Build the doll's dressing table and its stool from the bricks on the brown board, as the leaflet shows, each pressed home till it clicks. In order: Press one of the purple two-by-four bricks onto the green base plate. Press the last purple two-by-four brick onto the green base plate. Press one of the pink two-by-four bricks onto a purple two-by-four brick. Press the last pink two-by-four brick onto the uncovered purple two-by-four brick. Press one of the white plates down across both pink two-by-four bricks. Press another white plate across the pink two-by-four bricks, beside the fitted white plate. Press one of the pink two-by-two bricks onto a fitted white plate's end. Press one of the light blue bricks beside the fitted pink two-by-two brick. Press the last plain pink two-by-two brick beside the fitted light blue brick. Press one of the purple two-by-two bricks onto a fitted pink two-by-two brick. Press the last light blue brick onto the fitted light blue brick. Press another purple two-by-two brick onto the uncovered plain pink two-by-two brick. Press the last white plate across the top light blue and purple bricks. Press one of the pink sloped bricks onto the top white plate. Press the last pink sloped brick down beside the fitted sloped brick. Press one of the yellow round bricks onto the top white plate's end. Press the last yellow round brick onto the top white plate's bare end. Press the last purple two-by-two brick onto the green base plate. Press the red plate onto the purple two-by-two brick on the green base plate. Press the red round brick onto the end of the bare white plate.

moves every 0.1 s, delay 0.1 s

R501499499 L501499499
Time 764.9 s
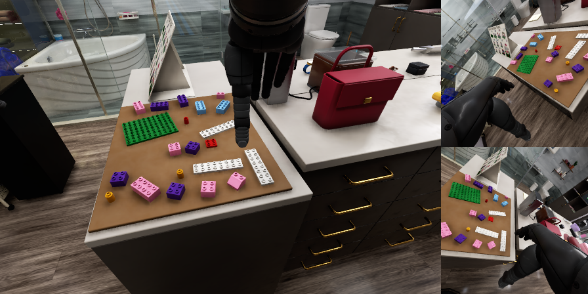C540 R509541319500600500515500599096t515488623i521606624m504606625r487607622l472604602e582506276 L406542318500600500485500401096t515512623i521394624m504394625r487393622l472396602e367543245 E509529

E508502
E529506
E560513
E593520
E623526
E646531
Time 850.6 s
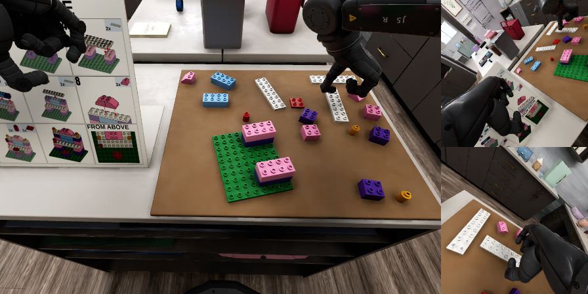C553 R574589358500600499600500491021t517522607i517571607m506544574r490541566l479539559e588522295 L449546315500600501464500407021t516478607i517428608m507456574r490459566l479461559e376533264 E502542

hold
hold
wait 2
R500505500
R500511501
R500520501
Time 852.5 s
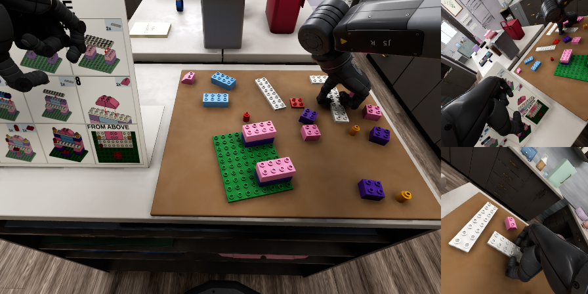C553 R575599360500600500600500492015t517525607i517568608m506544574r490541566l479539559e589527297 L449546315500600501464501407021t516478607i517428608m507456574r490459566l479461559e376533264 E502542

Rt501511496i502489495m500500497
Ri502488495m500500497r500500497l501500497
Rt501512496m500500497r499500497l501501498
Rm500500497l501501498
Rm500500497r500500497l500500498
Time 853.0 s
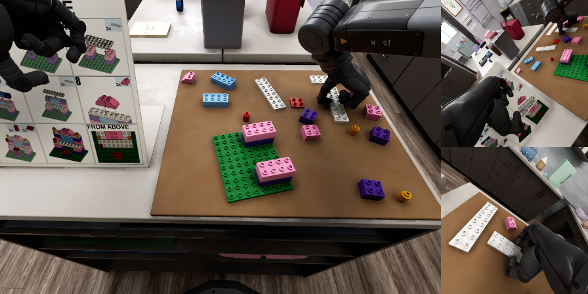C553 R575599360500600500600500492015t517525607i517567608m506544569r490541562l479539555e589527297 L449546315500600501464500407021t516478607i517428608m507456574r490459566l479461559e376533264 E502542

R500499498
R496492495500499500500m500500497r500501497l500500498
R490483490500498500500
R477476479500496500500m500500497
R465477469500494500500m500501498r500501498l500501499
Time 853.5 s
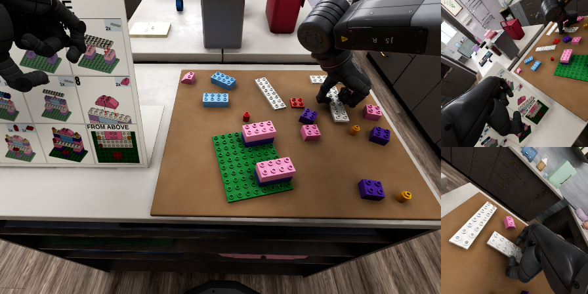C553 R573596358500600500600500493015t517525607i517567608m506544565r490541558l479540552e589525296 L449546315500600500464500407021t516478607i517428608m507456574r490459566l479461559e376533263 E502542

R456479461500492500500
R454482459500492500500
R454484459499492500500
R454484459499491500500r499501499l500501499
R454484459499491500500
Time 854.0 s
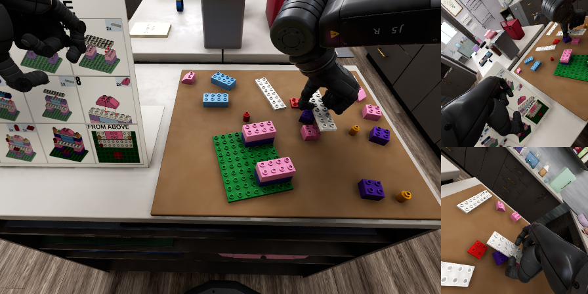C553 R554587341500600500600500505016t517525607i517567608m506545563r490542556l478541551e587516293 L449546315500600501464500407021t516478607i517428608m507456574r490459566l479461559e376533264 E502542

R453485459500491501500e475478495
R454489460499492501500e468474493
R458494463499493501500e468478494
R471504473499495500500
R484512485
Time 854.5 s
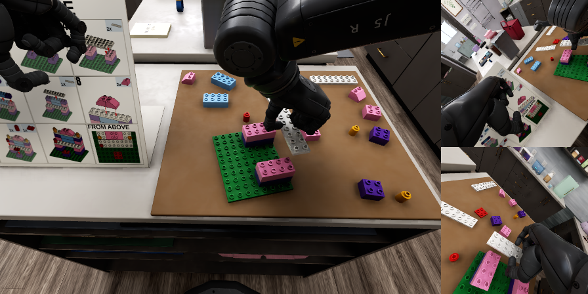C553 R532582322500600500598500519016t517525607i517567608m506545563r490543556l478542550e575506291 L449546315500600501464501407021t516478607i517428608m507456574r490459566l479461559e376533264 E502542

R495512494
R499505498500499501500
hold
hold
hold
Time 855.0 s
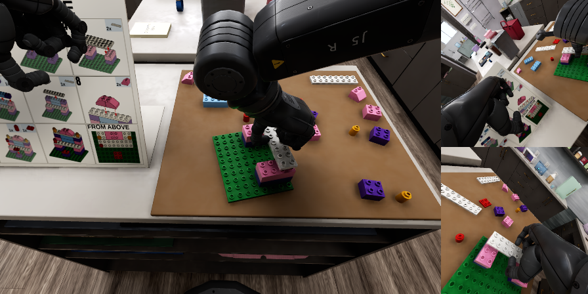C553 R528585318500600500598500522016t517525607i517567608m506545563r490543555l478542550e571506291 L449546315500600500464500407021t516478607i517428608m507456574r490459566l479461559e376533264 E502542

R502501499501500502500
R502503498502499504500
R502504498502499504500
R501504499
R501504499
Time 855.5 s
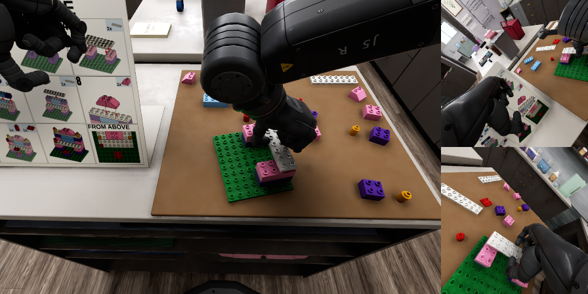C553 R528586318496600501597503523016t517525607i517567608m506545563r490543555l478542550e573507291 L449546315500600501464500407021t516478607i517428608m507456574r490459566l479461559e376533264 E502542

R501504499
Rt500512494i502489496
hold
hold
R501502499t500506498i501494499
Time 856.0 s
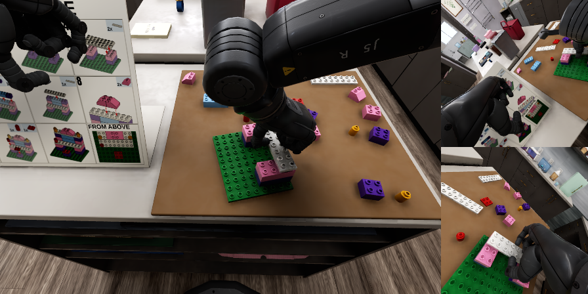C553 R528587318496600502597504523016t517525607i517567607m506545563r490543555l478542550e574507292 L449546315500600501464501407021t516478607i517428608m507456574r490459566l479461559e376533264 E502542

R501500499t500500501i500499500
R501499499t500499500i500501500
Rt500498500i500502500
Rt500498500
R500497499m500500502r500499501l500499501
R501493499m500499505r500499502l501497503
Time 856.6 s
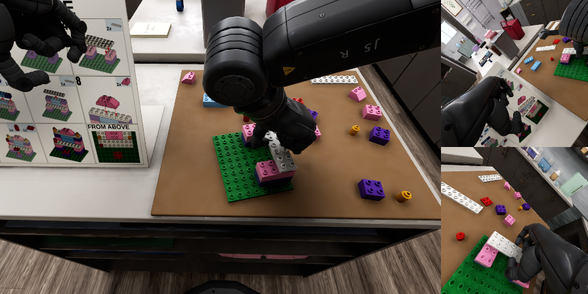C553 R528587318496600502597504523019t517523607i517569608m506545563r490543556l478542550e574507292 L449546315500600500464500407021t516478607i517428608m507456574r490459566l479461559e376533264 E502542

R501489499t500504499i500497500m500499511r500498510l501498509
R501490499t500506499i500495500m500499509
R500494499500500499500i500495500r500499507
R500498499499501498500i500495500
R500499498499501497500i501495500
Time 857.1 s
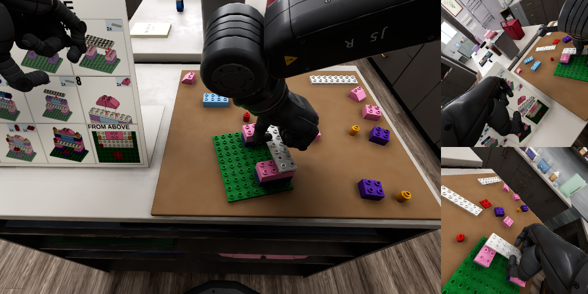C553 R528584318497600502597503523011t517528606i518565608m506543574r490540566l478539559e574506291 L449546315500600501464501407021t516478607i517428608m507456574r490459566l479461559e376533264 E502542

Rt500502500i501495500
R501499499499500498500t500503500i501495500
R501500499t500504500i500495500
R501501499t500504500i500495500
R501502499t500504500i500495500
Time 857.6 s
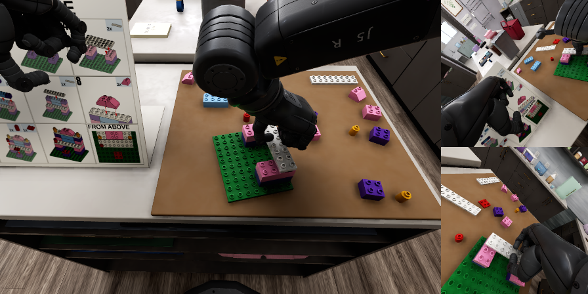C553 R528584318500600500598500522003t517532606i518557608m506543574r490540566l479539560e572506291 L449546315500600501464500407021t516478607i517428608m507456574r490459566l479461559e376533264 E502542

R501504499t500503500i501495500
R501509499t500503500
R501514499t500503500
R500517499t500503500
R500519499t500503501i500499501
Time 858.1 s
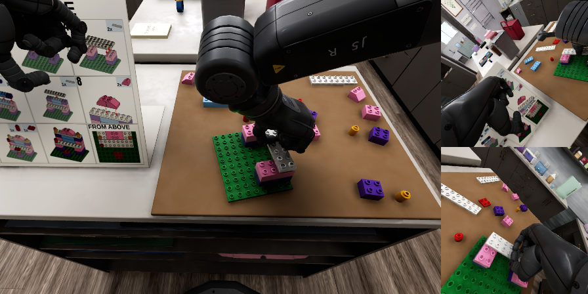C553 R528587318500600501598500522000t517537605i520551606m506543574r490540566l479539560e571507293 L449546315500600501464501407021t516478607i517428608m507456574r490459566l479461559e376533265 E502542

R500518499
hold
hold
R501508499499500500500i499504503
R501499499500500500500t500496503i498508504e497496497
R501495499t501495503i498510504
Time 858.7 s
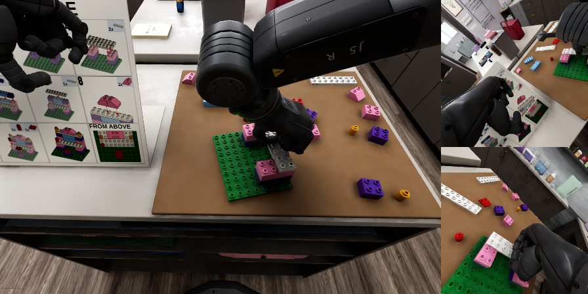C553 R528587319500600502598500522000t517539604i520551604m506544574r490540566l479539560e572508294 L449546316500600501464501407021t516478607i517428608m507456574r490459566l479461559e376533265 E502542

R501491500t501493503i498510504
R502486507t501489503i498514502
R504483518500499500500t499488501i498513500
R506488536500498500500t499489499
R507498550500497500500i500504499
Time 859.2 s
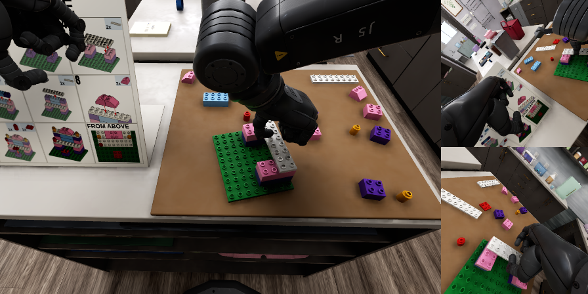C553 R528582321500600502598500522013t518528608i517569609m506544574r490540566l479539560e572505291 L449545315500600501464501407021t516478607i517428608m507456574r490459566l479461559e376533264 E502542

R508505559499497500500e492517514
R508508559500497500500e489518514
R508508558500497500500e486519514
R508509557500497500500
R508508556500497500500
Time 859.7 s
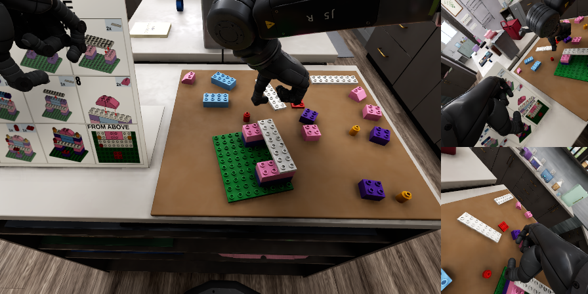C553 R531584347500600500596500527021t517522607i517572608m506544574r490540566l479539560e568513296 L449546315500600500464500407021t516478607i517428608m507456574r490459566l479461559e376533264 E502542

R507510551501497500500
R506511538
R504511524501498500500
R502507511
hold
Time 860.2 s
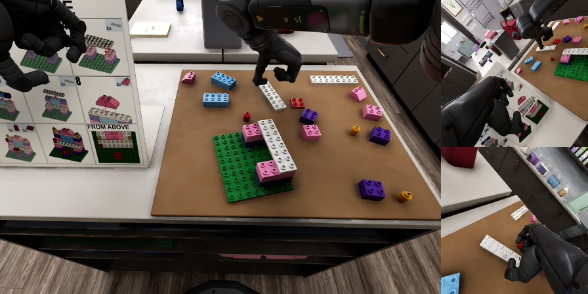C553 R534589368500600499595500530021t517522607i517572608m506544574r490540566l479539560e561524302 L449546315500600501464500407021t516478607i517428608m507456574r490459566l479461559e376533264 E502542

hold
hold
hold
R501504500
R502511500501500501500e504509503
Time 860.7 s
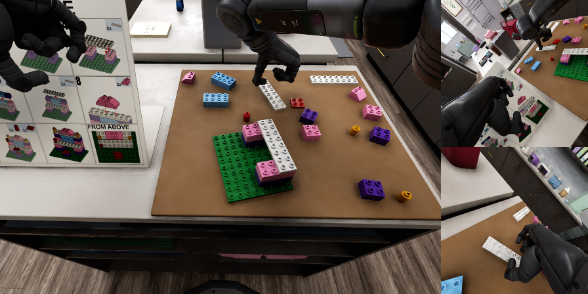C553 R534590370500600500595500531021t517522607i517572608m506544574r490540566l479539560e560525303 L449546315500600501464501407021t516478607i517428608m507456574r490459566l479461559e376533264 E502542

R502520500e504516506
R501524499t500501500e504518506
R500518499t500503499i500497499e500513504
R501510498t500502500i500498500e499509504
R501501499t500503499i500496499m500500499r500500499l500500499
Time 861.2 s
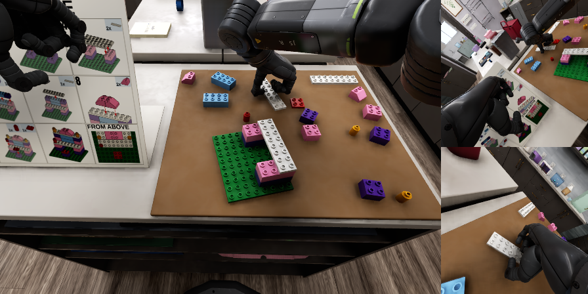C553 R534599370500600500595500531019t517523606i517571607m506544574r490540566l479539560e562531305 L449546315500600500464500407021t516478607i517428608m507456574r490459566l479461559e376533264 E502542

Rt500499500i500500501m500500501r501500500l500499500
Rt500499500m500500501
Rt500503500i500496500m500500501r500500501
hold
Ri501495500
Rt500500499i500498499
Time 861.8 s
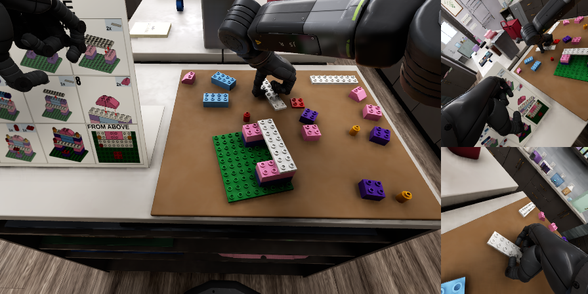C553 R534599370499600500595500531015t517525606i517568608m506544575r490540566l478539560e562531305 L449545315500600501464501407021t516478607i517428608m507456574r490459566l479461559e376533264 E502542

Rt500505498i501494497m500500497r500500498l501501498
Rt501509497i502490496r500500497
Rt501511496i502490495m500500497l501501497
Rt501512496i502489495m500500497r500500497
Ri502488495m500500497r500500497l501500498
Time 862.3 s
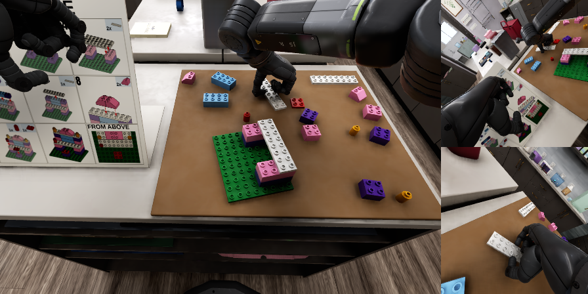C553 R534599370499600500595500531015t517525607i518567608m506544572r490540564l479540557e562531305 L449545315500600501464501407021t516478607i517428608m507456574r490459566l479461559e376533264 E502542

Rm500500497r500500497l500500498
Rm500500497r500500497l500500498
R501498499
R501490495m500500497r500501497l500501498
R500481489
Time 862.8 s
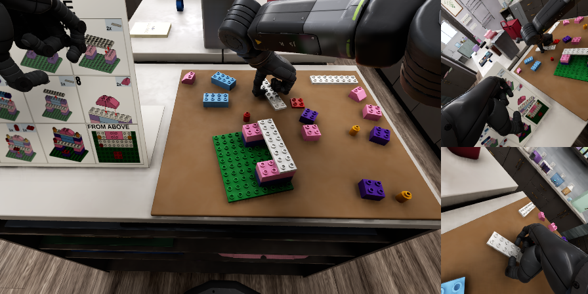C553 R534599370499600500595500531015t517525607i518567608m506544567r490540560l479540554e562531305 L449546315500600501464501407021t516478607i517428608m507456574r490459566l479461559e376533264 E502542

R500471474500502501500m500500497r500501498l500501498
R500467460
R499467449500503500500m500501498r500501499l500501498
R497470444499503500500
R492476442499503500500
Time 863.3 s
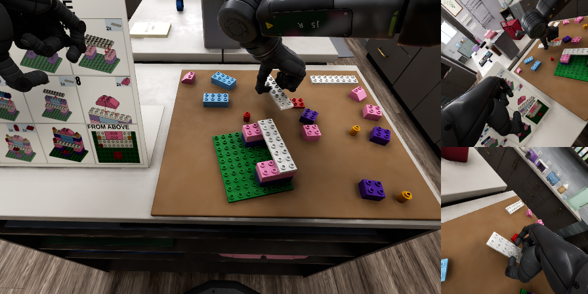C553 R534587357499600501596501529015t517525607i518567608m506544564r490541557l478541552e569520300 L449545315500600501464501407021t516478607i517428608m507456574r490459566l479461559e376533264 E502542

R488481442499503500500r499501499e506477486
R480487442499503500500e497479488
R475493443498504500500
R472501447
R475508453498503500500
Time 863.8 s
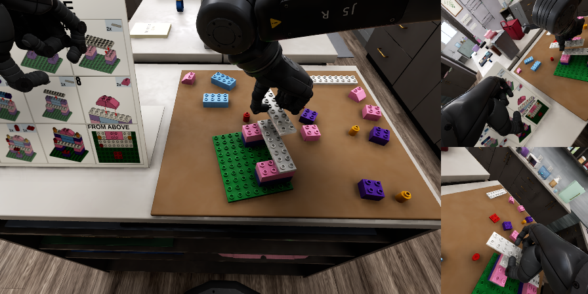C553 R527579330499600500597501524015t517525607i518567608m506545563r490542556l478542551e572510294 L449546315500600500464500407021t516478607i517428608m507456574r490459566l479461559e376533264 E502542

R482515467499502501500
R490517481
R497513493
hold
hold
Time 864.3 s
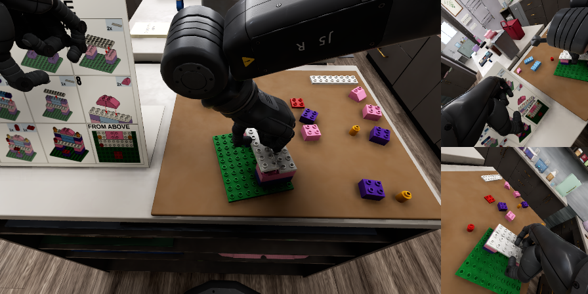C553 R519585316498600499598502521015t517525607i518567608m506545563r490542556l478542551e566511295 L449546315500600501464500407021t516478607i517428608m507456574r490459566l479461559e376533264 E502542

hold
hold
hold
R502500498503500501500
R503501498505499502500
R504502498
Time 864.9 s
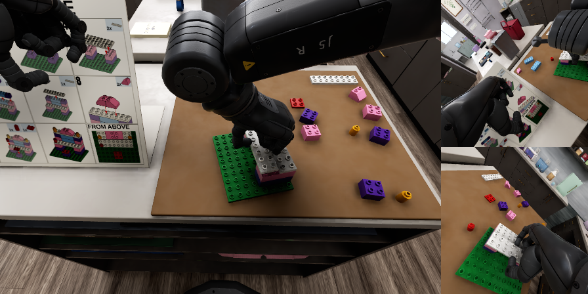C553 R519585316498600501598502521015t517525607i518567608m506545563r490542556l478542551e567511295 L449546315500600501464501407021t516478607i517428608m507456574r490459566l479461559e376533264 E502542

hold
R502502499
R502501499
hold
R502501499t501509496i501492497
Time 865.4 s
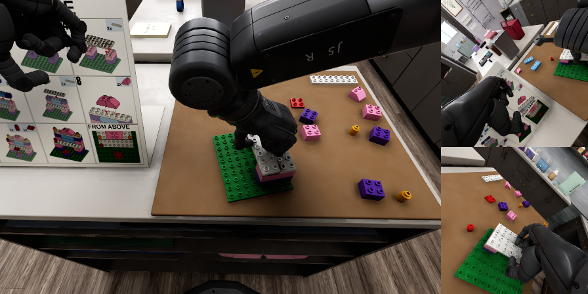C553 R520586316497600504598503522016t517525607i518567608m506545563r490542556l478542551e568510295 L449546315500600501464501407021t516478607i517428608m507456574r490459566l479461559e376533264 E502542

Rt500503499i500497499
Rt500499500i500501500
Ri500502500
Rt500498500
hold
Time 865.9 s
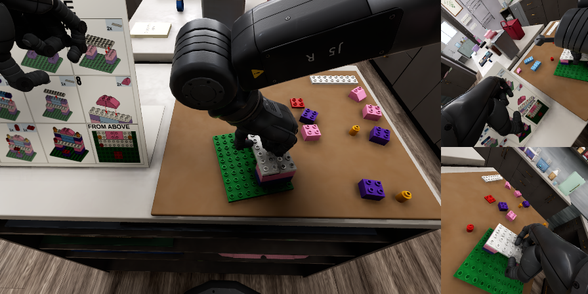C553 R520586316497600503598502522016t518524607i518567607m506545563r490542556l478542551e568511295 L449546315500600500464500407021t516478607i517428608m507456574r490459566l479461559e376533264 E502542

Rt500499500i500503501
hold
R501499499i499503502
hold
R501498499i499503502
R501496499
R501493499t499504499i499498500m500499511r500498510l501497509
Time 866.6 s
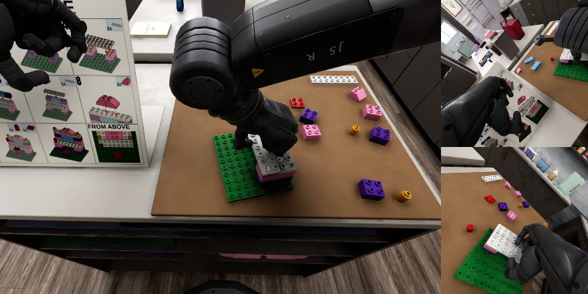C553 R520586316497600503598502522019t518523607i518569608m506545563r490542556l478542551e568510295 L449546315500600501464500407021t516478607i517428608m507456574r490459566l479461559e376533264 E502542

R501493499500500499500t500506499i500494499
R501495499
R501498499498500498500i501494500
R500499499498500498500i501495500
R500499499498500498500t500501500i501495500
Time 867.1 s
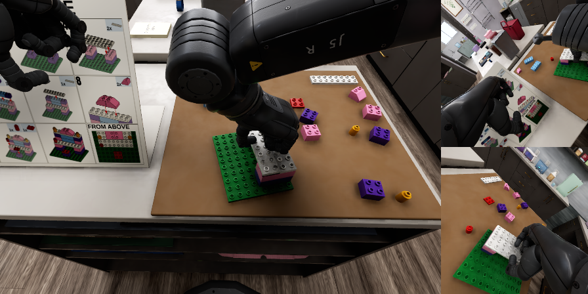C553 R520584316498600502598501522010t518529606i518563608m506544574r490540566l479539560e568510294 L449546315500600501464501407021t516478607i517428608m507456574r490459566l479461559e376533264 E502542

R500499499498499499500t500502500i501494500
R501500499t500504500i500495500
Rt500504500i500495500
R501502499t500504500i500494500
R501503499t500504500
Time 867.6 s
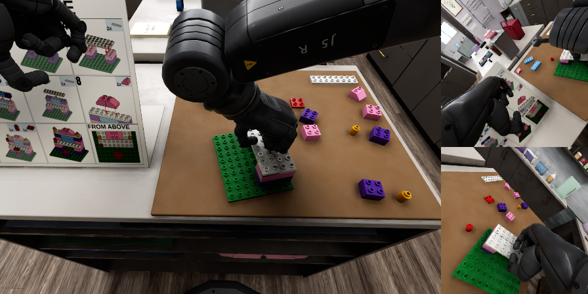C553 R520584316500600500597500522002t518533607i519556608m506544574r490540566l479539560e567510295 L449546315500600501464500407021t516478607i517428608m507456574r490459566l479461559e376533264 E502542

R501509499t500504500i501496499
R501513499e495504503
R501517499500500500500t500503500i500499500
R500518499t500502501
R500517499t500502501
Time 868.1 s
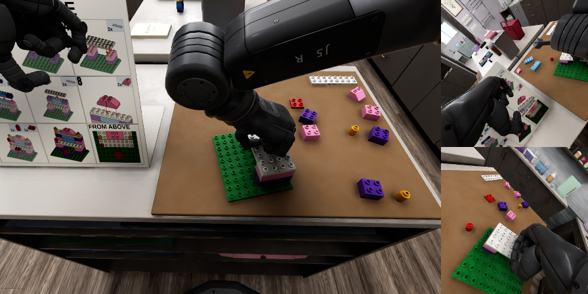C553 R520587317500600501598500522000t517538605i520550605m506544574r490540566l479539560e566511296 L449546316500600501464501407021t516478607i517428608m507456574r490459566l479461559e376533265 E502542

hold
hold
R501507499499500500500
R501499499t500496503i498509504
R501494499500500500500t500495503i498511504
R502490499i498511504
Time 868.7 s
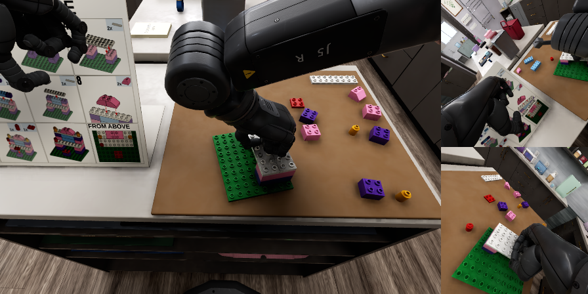C553 R520586316500600501598500522000t517538605i519553606m506544574r490540566l479539560e566511295 L449546315500600500464500407021t516478607i517428608m507456574r490459566l479461559e376533264 E502542

R508486502500501500500t500492501i498512502
R517483506500502500500t500489500i499511499
R531488515500504500500t500490499i499510499e524495492
R543495521500506500500t500492500i500505499e526491488
R550502525499507500500t500496500i500502500e529495489
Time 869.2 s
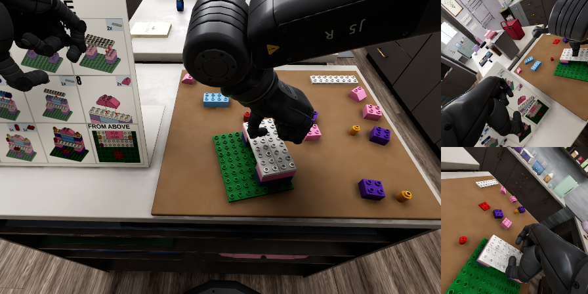C553 R528581320500600501598500518018t517525606i517571608m506544574r490540566l479539560e572508293 L449545315500600501464501407021t516478607i517428608m507456574r490459566l479461559e376533264 E502542

R552504526499507500500e530502492
R548510523499506500500e529510497
R541515520500505500500
R528517513
R515518506
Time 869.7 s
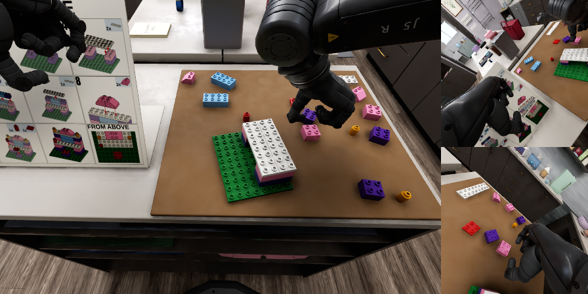C553 R550585332500600500600500508021t517522607i517572608m506544574r490540566l479539560e585510290 L449545315500600501464501407021t516478607i517428608m507456574r490459566l479461559e376533264 E502542

R504511501
R501505500
hold
R501500499500501500500
R501499499
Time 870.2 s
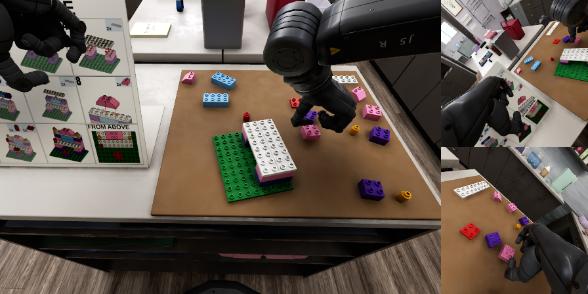C553 R552590333500600500600500508021t517522607i517572608m506544574r490540566l479539560e587513291 L449546315500600501464501407021t516478607i517428608m507456574r490459566l479461559e376533264 E502542

hold
R501502500
R501507501
R502512501
R501514500
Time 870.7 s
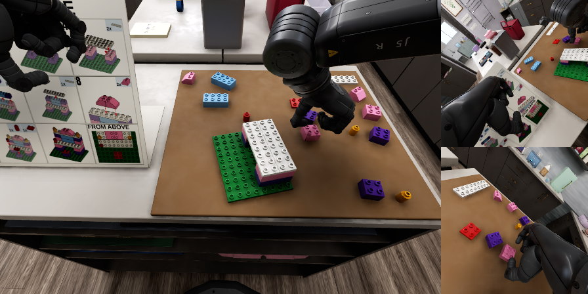C553 R552591334500600500600500507021t517522607i517572608m506544574r490540566l479539560e587513292 L449546315500600501464501407021t516478607i517428608m507456574r490459566l479461559e376533264 E502542

R501511500t500502499i500498499
R500507499t500504499i500496499m500500499r500500499l500501499
R501503499t500502500i500499500m500499500r501500500l500501500
Rt500504499i501497499m500500499r500500499l500500499
Rt500499500i500501500m500500501r500500501l500500501
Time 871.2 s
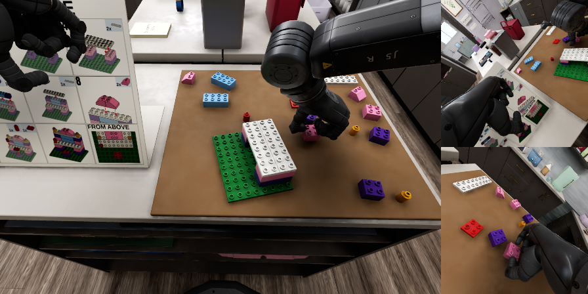C553 R552596334500600500600500507017t517525606i517570607m506543574r490540566l479539559e586516293 L449546315500600501464500407021t516478607i517428608m507456574r490459566l479461559e376533264 E502542

Rt500500501i500498500
Rt500503501i500496501
hold
Rt500503500i500498501
Rt500503498i500497498m500500499r500500499l501500499
Rt500508496i501492496m500500497r500500497l501500497
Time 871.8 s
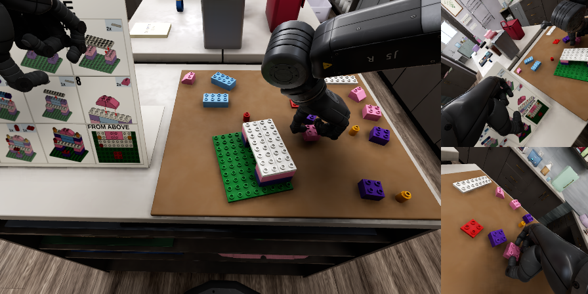C553 R552596334500600500600500507015t517526607i517568608m506544574r490540566l478539560e587516293 L449546315500600501464501407021t516478607i517428608m507456574r490459566l479461559e376533264 E502542

Rt501511495i502489494
Rm500500497r500500497
Rt501512495m500500497r500500497l501500497
Ri502489495m500500497
Rm500500497r500500497
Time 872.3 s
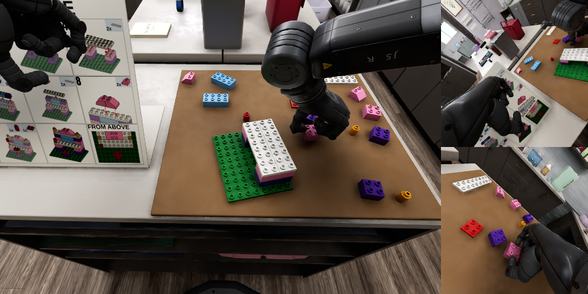C553 R552596334500600500600500507015t517526607i517568608m506544570r490540562l479539556e587516293 L449546315500600501464500407021t516478607i517428608m507456574r490459566l479461559e376533264 E502542

Rm500500497r500500497l500500498
R500495499
R499486499m500500497r500501497l500500498
R492475498500499500500
R480466496500497500500
